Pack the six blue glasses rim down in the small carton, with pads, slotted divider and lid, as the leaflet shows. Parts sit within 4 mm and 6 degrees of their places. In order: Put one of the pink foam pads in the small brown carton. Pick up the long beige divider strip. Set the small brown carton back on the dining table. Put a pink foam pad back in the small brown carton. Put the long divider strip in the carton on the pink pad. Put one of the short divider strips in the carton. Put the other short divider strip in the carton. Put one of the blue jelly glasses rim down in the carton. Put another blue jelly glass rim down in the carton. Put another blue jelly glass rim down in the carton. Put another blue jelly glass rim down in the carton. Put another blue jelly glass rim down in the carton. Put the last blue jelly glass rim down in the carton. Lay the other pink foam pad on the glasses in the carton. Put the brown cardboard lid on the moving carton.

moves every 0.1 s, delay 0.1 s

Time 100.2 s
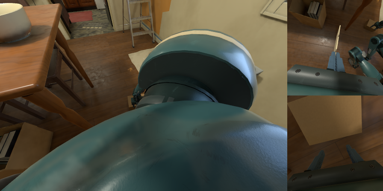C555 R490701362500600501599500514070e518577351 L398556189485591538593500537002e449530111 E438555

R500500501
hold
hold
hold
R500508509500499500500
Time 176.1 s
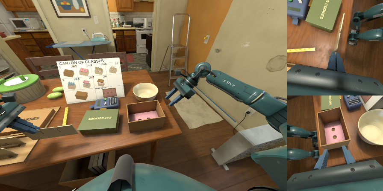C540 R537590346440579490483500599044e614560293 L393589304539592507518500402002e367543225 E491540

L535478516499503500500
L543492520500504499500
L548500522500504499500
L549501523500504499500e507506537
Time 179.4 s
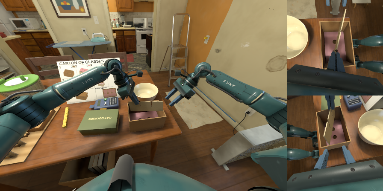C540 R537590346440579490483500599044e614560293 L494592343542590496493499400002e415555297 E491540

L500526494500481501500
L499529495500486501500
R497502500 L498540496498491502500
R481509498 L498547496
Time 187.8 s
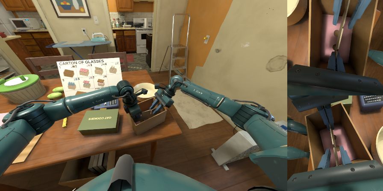C540 R516609346443579477463501593030e598570303 L495613337523597508538499408002e417561296 E491540

L498505500500499500500
L498505500500500500500
hold
hold
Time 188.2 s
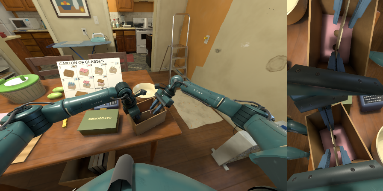C540 R516609346443579477463501593030e598570303 L495614337526596510538499408002e416562295 E491540

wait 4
L499503500
hold
L499504500
L499504500
L499505500
L499505500
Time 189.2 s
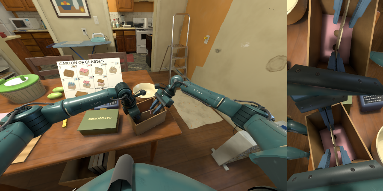C540 R516609346443579477463500593030e598570303 L495615337526596510538499408002e416562295 E491540

L499505500
L499505500
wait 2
R499500501500497500500 L499503501
R499500502500495500500 L499501501500499503500
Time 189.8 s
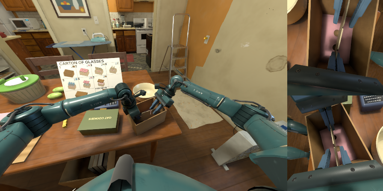C540 R516609346443579477463500593030e598570303 L495615337526596510538499408002e415563295 E491540

R499501503500494500500 L500501500500496503500
R499500502500494500500 L500502498500492503500
R498500502500494500500 L500502497500491502500
R498500502500494500500 L500502498499492502500
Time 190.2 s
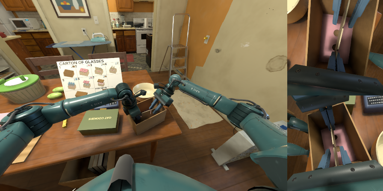C540 R516609347445579473456500590030e595570305 L495615337525596512543500410002e416562295 E491540

L500502499499495502500
hold
hold
L499502500499499502500
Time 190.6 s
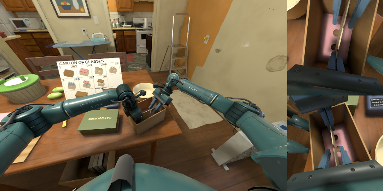C540 R515609347446579470451500587030e593570307 L496615336524596514549500413002e416563295 E491540

hold
hold
L499503501
L499504501
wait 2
R501501499500503500500 L498503501499502503500
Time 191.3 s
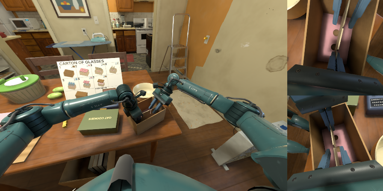C540 R515609347446579470451500587030e593570307 L496615336524596514549500413002e416563295 E491540

R501500498500506500500 L497503502499505502500
R501500498500507500500 L497503501498507502500
R500500497500507500500 L498503501498507502500
R501500497500507500500 L498503500498508503500
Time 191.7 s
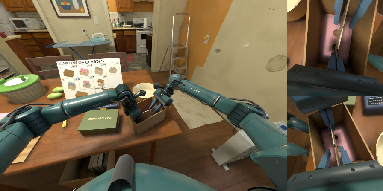C540 R516609347445579474457500590030e595570305 L495615337525596513545500411002e415563295 E491540

R501500497500507500500 L498503500498509502500
R501500497500507500500 L498503500498509502500
R500500497500507500500 L498503500499508502500
R500500497500507500500 L498503500499508503500
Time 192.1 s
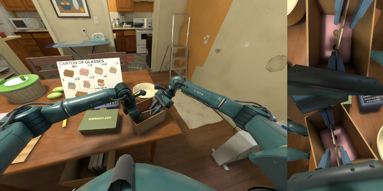C540 R516609345442579480467500594030e599570302 L495615338526596510535500406002e415562295 E491540

R501500498500507500500 L498503500498509502500
R501500497500507500500 L499503500498509502500
R500500497500506501500 L499503501499508502500
R500500498500504501500 L499503500
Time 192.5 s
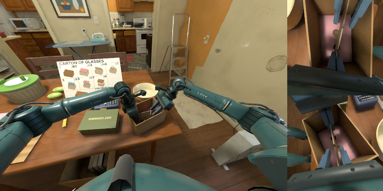C540 R516609344441579486477500597030e603570300 L494615338527596507525500403002e416562295 E491540

hold
hold
R500500502500497500500 L500501499
R500500503500495500500 L500500500498501502500
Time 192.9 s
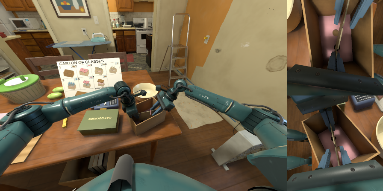C540 R516609343439579488481500598030e604571299 L494615339527596507522501403002e416562295 E491540

R499500504500494500500 L500499500498500502500
R499500504500494500500 L500498500499499502500
R499500503500494499500 L500498500500497502500
R500501503500495500500 L501499499500495501500
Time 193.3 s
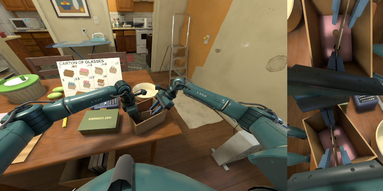C540 R516609345440579483473500596030e601571301 L494614339526596506523499403002e416561296 E491540

R500500502500497500500 L501500498500493501500
R500500501 L501501497500493500500
hold
hold
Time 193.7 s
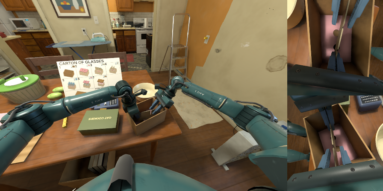C540 R516609346442579480468500595030e599571302 L494614338525597508531500405002e416561296 E491540

R500500500
hold
hold
R500500501500497500500 L500500499500497501500
R499500502500495500500 L500500499500495501500
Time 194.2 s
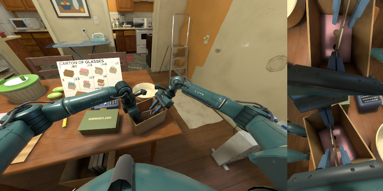C540 R516609346442579480468500595030e599571302 L494614338525596508532500405002e416561296 E491540

R499500502500494500500 L500501498500494501500
R499500502500495500500 L501501498500494500500
R500500501500497500500
L500500500500498501500
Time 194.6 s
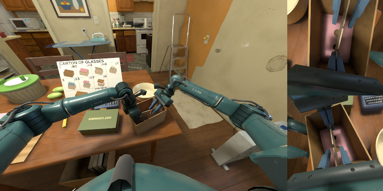C540 R515609346443579476460500592030e597570304 L495614337524596510540500408002e416561295 E491540

hold
hold
hold
L500500500500500499500
L501500501501500497500
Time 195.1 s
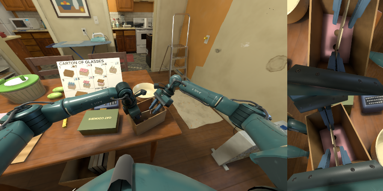C540 R515609346444579476460500592030e596570304 L495614337524597511541500409002e416561296 E491540

hold
hold
hold
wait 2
R499500500500497500500 L500500499500498500500
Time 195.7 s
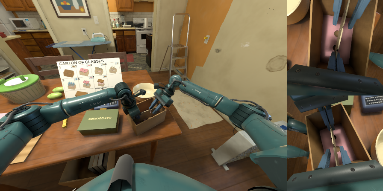C540 R515609346444579476460500592030e596570304 L495614337526596512541500409002e415562295 E491540

R499500501500495500500 L500500498500496500500
R499500502500495500500 L501500498500495500500
R500500502500496500500 L501500499500495500500
R500500500500497500500 L501500499500497500500
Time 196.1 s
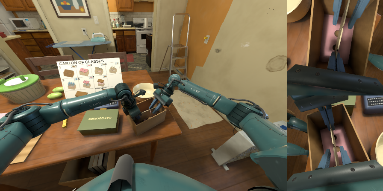C540 R515609347445579473455500590030e595570305 L495614337526596513545500411002e415562295 E491540

hold
hold
hold
hold
R499501501500497500490 L501500499500496500500
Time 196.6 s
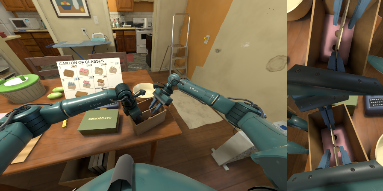C540 R515609347446579471453500588030e594570306 L495614336525596513547500412002e415562295 E491540

R499501502500495500500 L501500498500494500500
R499500501500496500500 L501500498500496500500
hold
L500501500
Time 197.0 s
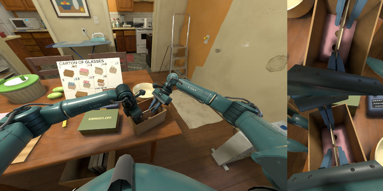C540 R515609347447579468449500586020e592570307 L496614336525596515552500415002e415562295 E491540

L500502500
L500502500
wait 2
R500500501500500500488
hold
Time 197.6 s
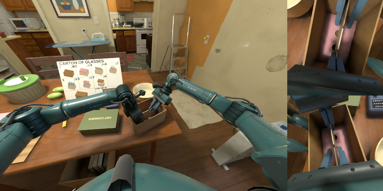C540 R515609347447579469449500586020e592570307 L496614336524596515552500415002e415563295 E491540

hold
hold
hold
hold
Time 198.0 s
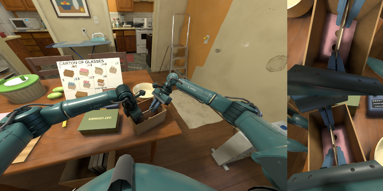C540 R515609348447579469449500586010e592570307 L496614336524596515552500415002e415563295 E491540

L500501500500500500517
hold
hold
hold
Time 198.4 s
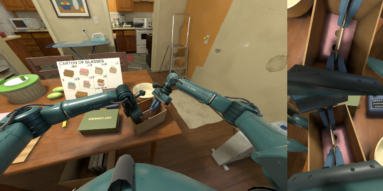C540 R515609348447579469449500586007e592570307 L496615336524596515552500415013e415563295 E491540

hold
hold
L500487500
L500464500
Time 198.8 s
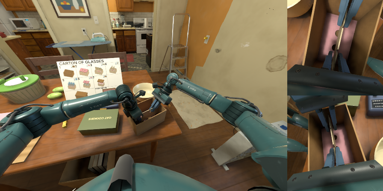C540 R515609348447579469449500586007e592570307 L496615336524596515552500415019e415563295 E491540

L496453500500497500500
L488459498500493500500
L478475496500489500500
L470490495501484500500
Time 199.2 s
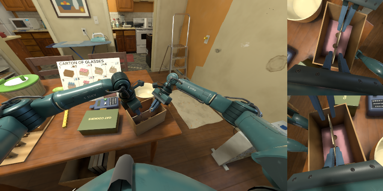C540 R515609348447579469449500586007e592570307 L493599336524596516556500417019e413555296 E491540

L465499494501481501508
L463501493500480501500
L462501493500480500500
L462501494500480500500
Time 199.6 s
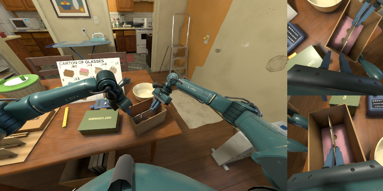C540 R515609348447579469449500586007e592570307 L479596333518596522576501435027e402554290 E491540

L463501494500481500500
L463501493501481501500
L462501493501480501500
L462501493500480500500
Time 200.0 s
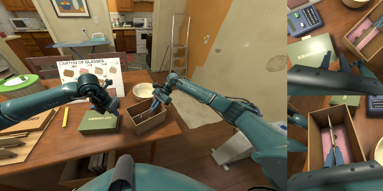C540 R515609348447579469449500586007e592570307 L463596330511595528591501459027e391554281 E491540

L463501493500480500500
L463501493500480501500
L462501493501480501500
L462501493501480501500
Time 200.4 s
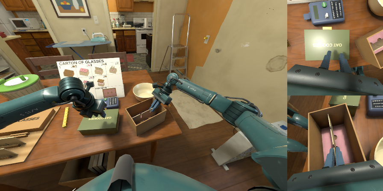C540 R515609348447579469449500586007e592570307 L447597327502595530599502488027e383554272 E491540

L462501492500481500500
L463501492500481500500e486493477
L471500494500485501500
L486500497500492501500
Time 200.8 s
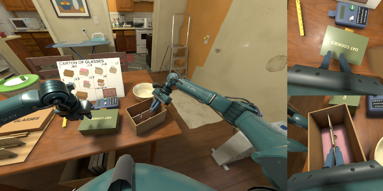C540 R515609348447579469449500586007e592570307 L431597324493595530598502517027e376552262 E491540

L497500499
hold
hold
L485500497500492500500
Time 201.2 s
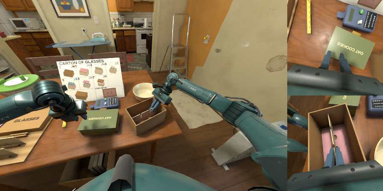C540 R515609348447579469449500586007e592570307 L427597323490595529597503524027e375551260 E491540

L469501494501484500500
L461501492501480500500
L462501491501480500500
L463501491500480500500
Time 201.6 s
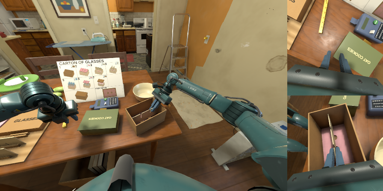C540 R515609348447579469449500586007e592570307 L415597321484595527589502545027e372551253 E491540

L463501491500480500500
L463500492501480501500
L463500492501480501500
L462501491500480501500
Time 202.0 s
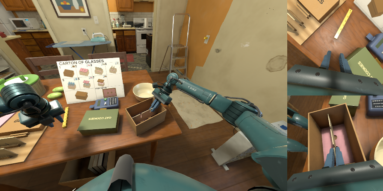C540 R515609348447579469449500586007e592570307 L399598317476594522572502570027e369549245 E491540

L463501491500480500500
L463501491501481500500
L463500491501481500500
L463500491500480501500
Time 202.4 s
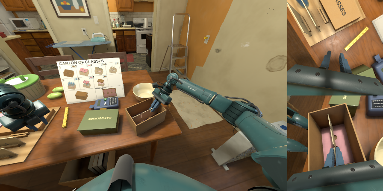C540 R515609348447579469449500586007e592570307 L382598314470594515549501587027e368547238 E491540

L464501491500480501500
L464501491501480500500
L464501491501480500500
L464501491500480501500
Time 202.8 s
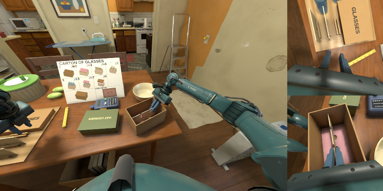C540 R515609348447579469449500586007e592570307 L367598310467594506521501598027e367546234 E491540

L465501491500481501500
L465500491501481500500
L466500491501481500500
L477500494500487501500
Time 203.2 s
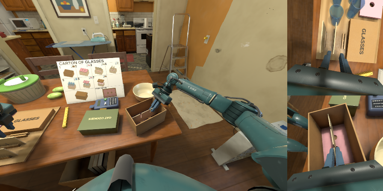C540 R515609348447579469449500586007e592570307 L351598306466594497492500600027e367546233 E491540

L490500498500494501500e500498502
L497500500e500497500
Le499496500
hold
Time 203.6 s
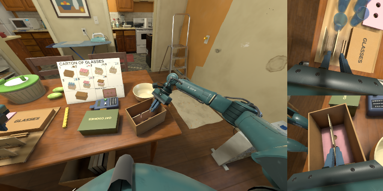C540 R515609348447579469449500586007e592570307 L347599305466594494483500599027e367546233 E491540

hold
hold
hold
hold
L496510498
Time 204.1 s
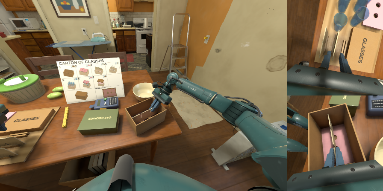C540 R515609348447579469449500586007e592570307 L347598305466594494483500599027e367544233 E491540

L492520496
L492522497500501500500
L496520499
L497518500
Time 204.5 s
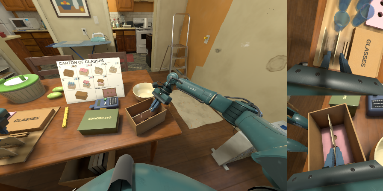C540 R515609348447579469449500586007e592570307 L344606304466594494484500599027e367546233 E491540

L497517499
L498511499
L500504500
hold
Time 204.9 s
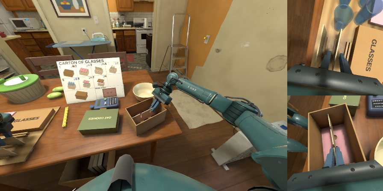C540 R515609348447579469449500586007e592570307 L343611303466594494484500599027e367547233 E491540

L500499500500500500473
L500500500
hold
hold
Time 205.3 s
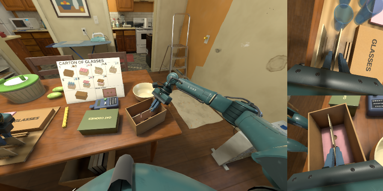C540 R515609348447579469449500586007e592570307 L343611303466594494484500599016e367547233 E491540

hold
hold
hold
hold
L500477500
